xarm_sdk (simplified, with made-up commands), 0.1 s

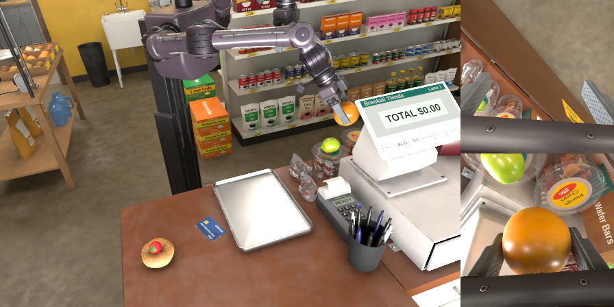R 770 -214 210, 57 3 -82, -4 100 0, 71. L 508 -61 370, 0 0 -100, 0 100 0, 110. Camera 900 -1173 698, -42 72 -55, 88 46 -8
right.set_servo_cartesian([770.5, -213.8, 210.2, 179.9, 34.6, -177.6])
right.set_gripper_position(551)
left.set_servo_cartesian([508.3, -60.8, 370.2, 179.9, -0.1, -180.0])
left.set_gripper_position(850)

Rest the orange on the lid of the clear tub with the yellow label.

right.set_servo_cartesian([802.4, -174.2, 198.0, 179.7, 35.0, -176.7])
right.set_gripper_position(536)
left.set_servo_cartesian([508.3, -60.9, 370.6, 180.0, -0.1, -180.0])
